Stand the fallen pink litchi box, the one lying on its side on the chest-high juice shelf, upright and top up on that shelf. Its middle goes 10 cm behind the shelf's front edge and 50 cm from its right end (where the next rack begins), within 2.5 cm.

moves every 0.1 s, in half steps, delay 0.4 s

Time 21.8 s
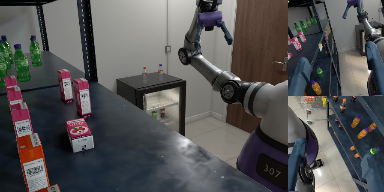C519 R560526461498573432401508511100e556548549 L589523360449507586586496551100e627597295

hold
R490510502494500501500
R476528504484502504500
R457548508475504506500
R441566512465504508500
R435574511459506510500
R435576511457506510500
R435574511457506510500e490698439
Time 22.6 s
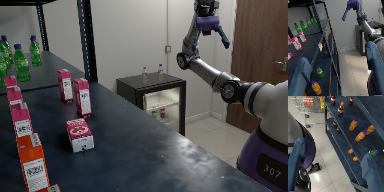C519 R558529461497569428401507511100e554554550 L589523359449507586586496551100e627597295

R435574511459506510497
R435566503465506510500
R437550484471506509488
R441528459481504505500
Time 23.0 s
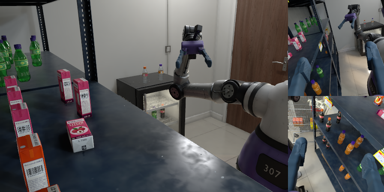C519 R542547464489540409401503514100e544593546 L589523360449507586586496551100e627597295

R445504431490504502492
R445488416498504500500
R446484412500504500492
R446484412
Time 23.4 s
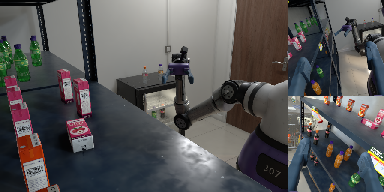C519 R529559464483516403401500517088e549629529 L589523360449507586586496551100e627597295

R446482412498504500491
R446482410498506499500e451434499
R444482412500506498488e445436484
R443484417503512497500e442436471
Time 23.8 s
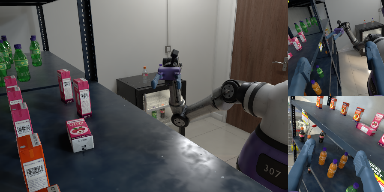C519 R517558447481512402402500519072e544625529 L589523360449507586586496551100e627597295

R440486422511522493485e437440451
R437488426518532488500e433442425
R436490431523542482484e435440407
R435490435524548482500e441434389
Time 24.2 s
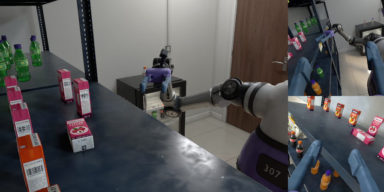C519 R505554427479512403402500521051e533610528 L589523360449507586586496551100e627597295

R434490438527548483486
R436490437526548481500
R438490439526548481492
R447492449523542484500
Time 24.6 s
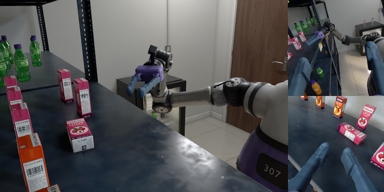C519 R489552408457529414411504546021e518597512 L589523360449507586586496551100e627597295

R458492463518534490500
R473494480511522493500
hold
R495500505500504498500
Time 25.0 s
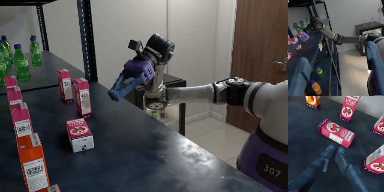C519 R476550394438551441432503573000e509582485 L589524360449507586586496551100e627597295

hold
hold
hold
R481504488
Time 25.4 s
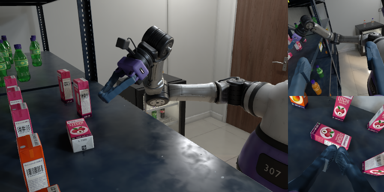C519 R471549390433557453442500581000e510573473 L589523360449507586586496551100e627597295

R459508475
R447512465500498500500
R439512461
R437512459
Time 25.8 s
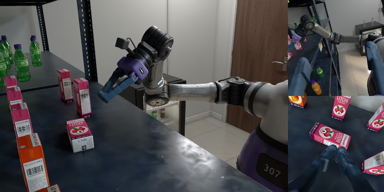C519 R471549390433557453442500582000e510573473 L589523360449507586586496551100e627597295

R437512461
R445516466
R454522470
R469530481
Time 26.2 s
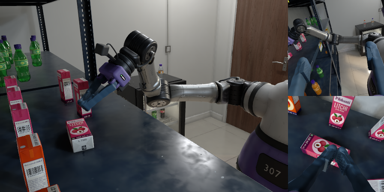C519 R458552382434558453442500581000e510572468 L589523360449507586586496551100e627597295

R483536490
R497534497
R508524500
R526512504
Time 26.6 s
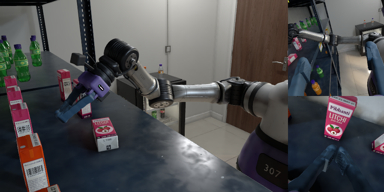C519 R447556375434558452442500581000e512570460 L589523360449507586586496551100e627597295

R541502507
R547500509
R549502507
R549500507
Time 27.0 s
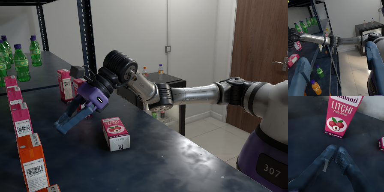C519 R446562374434557452442500581000e512575461 L589523360449507586586496551100e627597295

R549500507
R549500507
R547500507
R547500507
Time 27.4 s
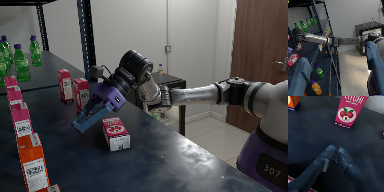C519 R458563376433557452442500581000e511577465 L589523360449507586586496551100e627597295

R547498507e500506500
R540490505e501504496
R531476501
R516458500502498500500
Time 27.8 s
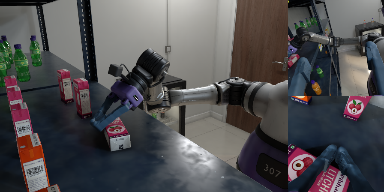C519 R467562377433557452442500581000e510579467 L589523360449507586586496551100e627597295

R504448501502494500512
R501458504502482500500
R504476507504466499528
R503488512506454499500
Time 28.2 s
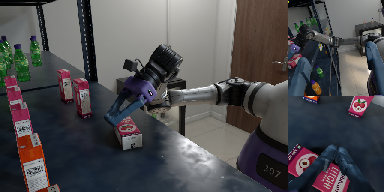C519 R477559378434557452442500581000e510579467 L589523360449507586586496551100e627597295

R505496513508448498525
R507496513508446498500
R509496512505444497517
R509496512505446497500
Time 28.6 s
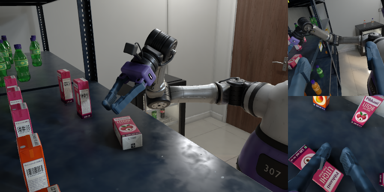C519 R478551379444559442427498569027e510574468 L589523360449507586586496551100e627597295

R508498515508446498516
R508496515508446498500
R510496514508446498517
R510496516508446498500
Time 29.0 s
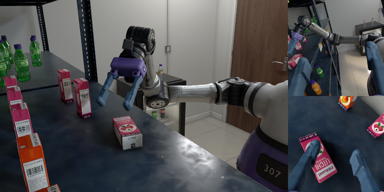C519 R479550382473563428406497533059e510575473 L589523360449507586586496551100e627597295

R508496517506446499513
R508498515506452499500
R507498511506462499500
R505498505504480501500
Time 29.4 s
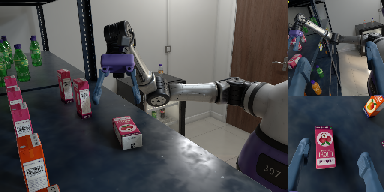C519 R481549385505568427400498492089e510572471 L589523360449507586586496551100e627597295

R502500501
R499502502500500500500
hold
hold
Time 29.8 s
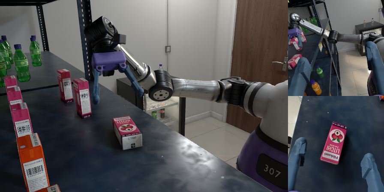C519 R483548388529570435409500460100e512563464 L589523360449507586586496551100e627597295

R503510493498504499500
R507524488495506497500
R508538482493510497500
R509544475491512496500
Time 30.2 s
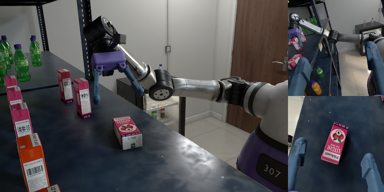C519 R483549388529570435409500459100e512563463 L589523360449507586586496551100e627597295

R510544475491510496500
R510540475493506497500
R509534475
R509530477
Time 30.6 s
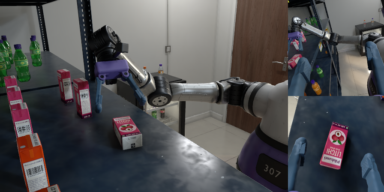C519 R484555385526567431407500464100e511570466 L589523360449507586586496551100e627597295

R506524482
R505518488
R503508493
hold
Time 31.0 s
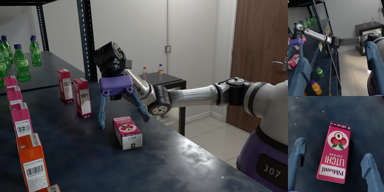C519 R486562380524564427405500468100e510580467 L589523360449507586586496551100e627597295

R500500500
R500500500500500500460
R500500500500500500460
R500500500500500500460
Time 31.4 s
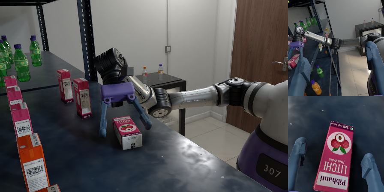C519 R487566377525564427405500468100e511582467 L589523360449507586586496551100e627597295

R500500500500500500460
R500500500500500500464
hold
hold
hold
